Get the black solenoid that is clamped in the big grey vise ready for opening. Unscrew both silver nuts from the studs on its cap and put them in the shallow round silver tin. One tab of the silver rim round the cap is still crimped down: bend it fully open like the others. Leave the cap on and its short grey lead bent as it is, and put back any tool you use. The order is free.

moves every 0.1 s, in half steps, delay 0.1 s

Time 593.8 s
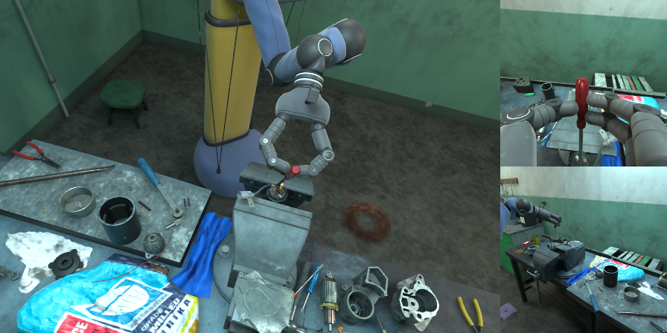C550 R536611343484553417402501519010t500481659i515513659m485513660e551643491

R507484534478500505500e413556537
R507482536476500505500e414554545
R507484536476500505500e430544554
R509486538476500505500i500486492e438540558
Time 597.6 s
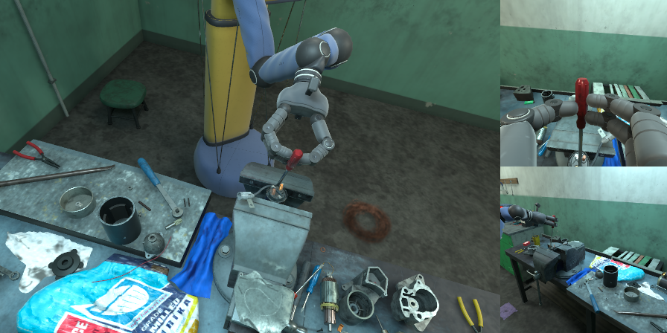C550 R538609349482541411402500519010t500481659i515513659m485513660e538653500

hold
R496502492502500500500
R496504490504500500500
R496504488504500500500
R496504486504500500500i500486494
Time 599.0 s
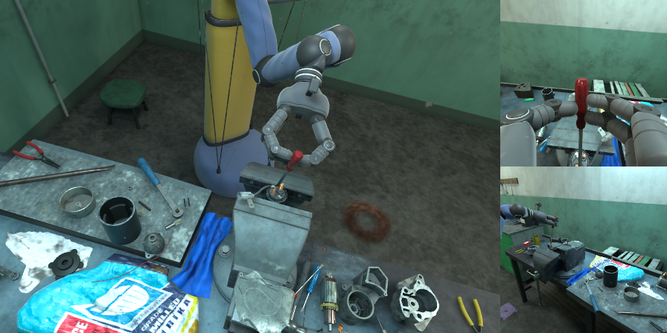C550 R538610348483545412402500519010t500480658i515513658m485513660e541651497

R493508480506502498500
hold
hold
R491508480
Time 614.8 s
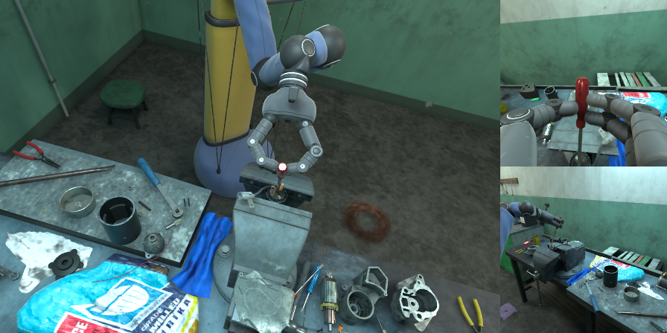C550 R532612345490551414403513519010t500480659i515513659m485513660e539650492

R505484532480502505500
R505484532480502505500
R503484528482500503500
R503490520486500504500
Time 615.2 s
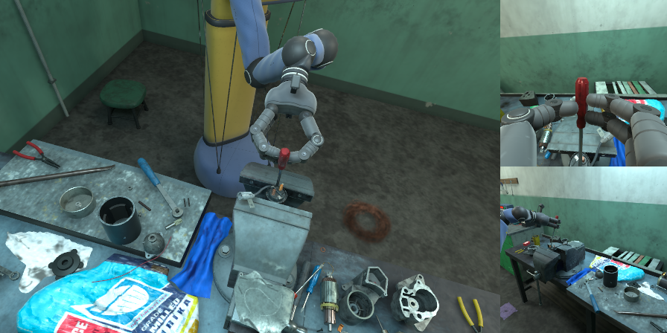C550 R533609351486539409403512520010t500481659i515513659m485513660e534656503

hold
R502496504
hold
hold
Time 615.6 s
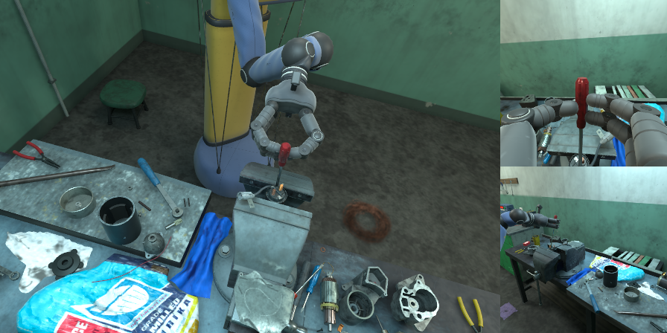C550 R533609352486535407403512519010t500481659i515513659m485513660e530659508

hold
R502498502500500498500
R502500500502500498500
R500502496506500498500
R500502494506498498500
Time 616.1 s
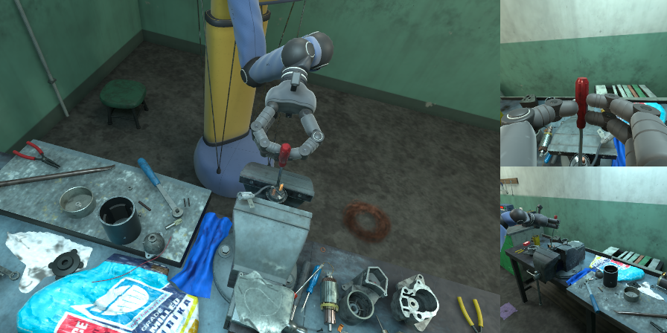C550 R533609352486536408403512519010t500481659i515513659m485513660e531658507

R500500492508498500500
R498500492508500498500
R498500490508500498500
R500502492508498498500
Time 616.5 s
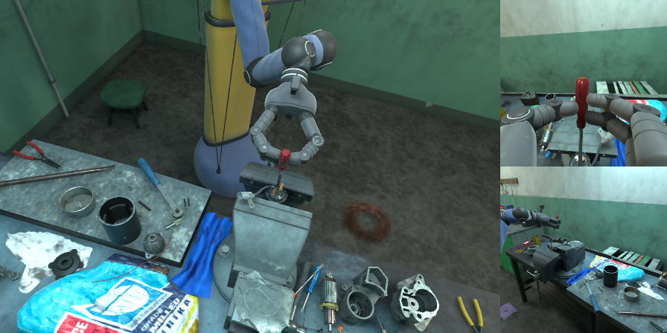C550 R533610349488541410403512519010t500481659i515513659m485513660e534656503

R500502494508498498500
R500502496506500500500
R502500500504500500500
R502500502
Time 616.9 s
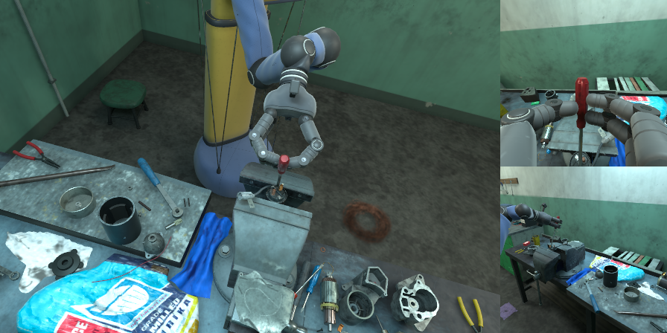C550 R533611347489546412403512519010t500480659i515513659m485513660e537653498

hold
R500500504
hold
hold
R504498506496500500500
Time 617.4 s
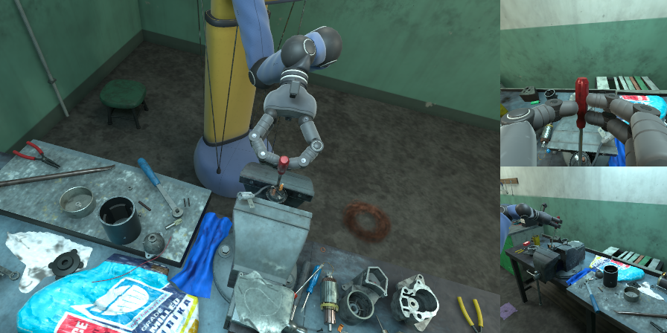C550 R532611347489547412403512519010t500480659i515513659m485513660e537653497

R504496510494500502500
R504496510
hold
R504500502500500500500
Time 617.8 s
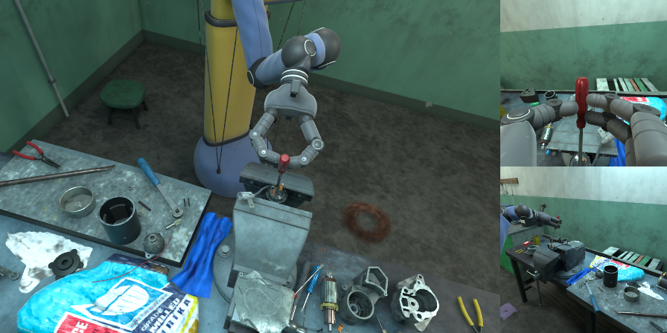C550 R533611348488545411403512519010t500481659i515513659m485513660e536654499

R504502500502500500500
R502504498504500498500
R502506498506500498500
R502506498506498498500
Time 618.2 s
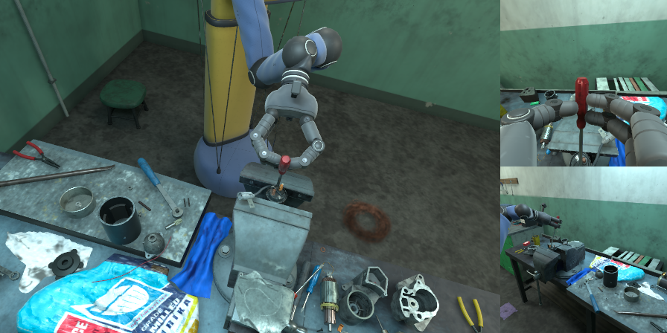C550 R533611347488546412403512519010t500480659i515513659m485513660e537653498

R502508498506498498500
R500510498506500498500
R502510498506500498500
R502510498
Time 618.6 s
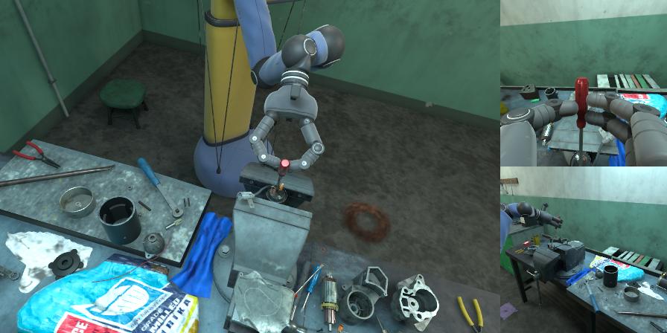C550 R533612346489550414403512519010t500480659i515513659m485513660e540650494

R502512498504498500500
hold
hold
hold
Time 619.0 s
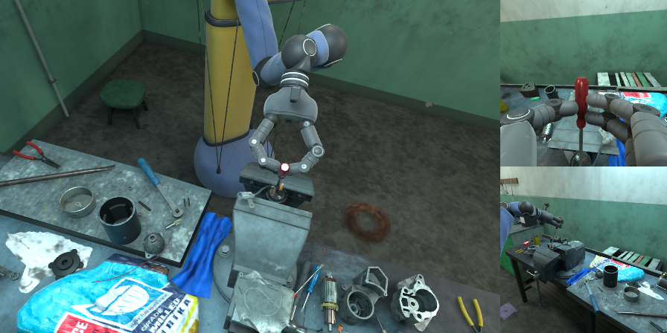C550 R533612344490552415402512519010t500480659i515513659m485513660e541649492

hold
R502502512496500500500
R501496516492502502500e477520525
R499492518490502502500
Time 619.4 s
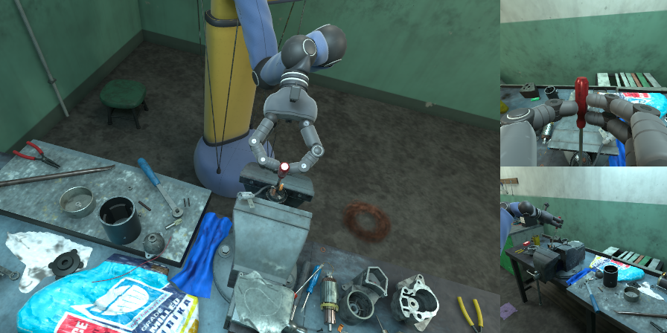C550 R532612345490551415403512519010t500480659i515513659m485513660e540649492

R499488518490500502500
R500480514492500502500
R502468508
R502454506
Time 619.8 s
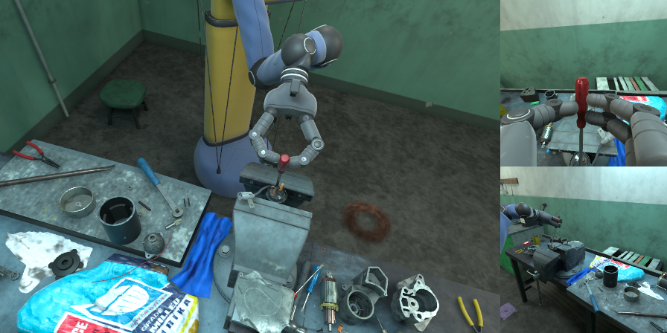C550 R532610347488546412403512519010t500480659i515513659m485513660e537653497

R504444510498500500500
R509444528490500506500
R515448546482502511500e481522533
R518456563473502515500e454544563
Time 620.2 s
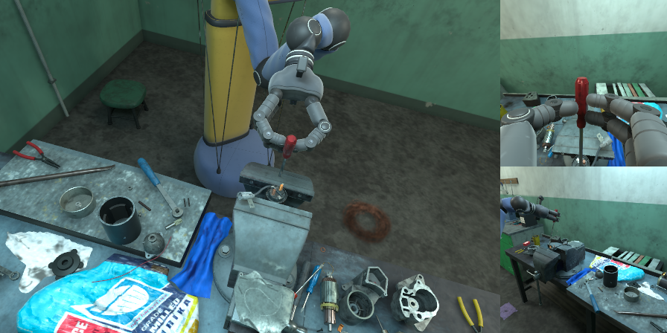C550 R534599351487541410402510518010t500480659i515513659m485513660e541650494

R518458571467502517500e437552578
R510468566465502519500e417554579
R498474556467500519500e398550567
R487484538479490521500e389540538
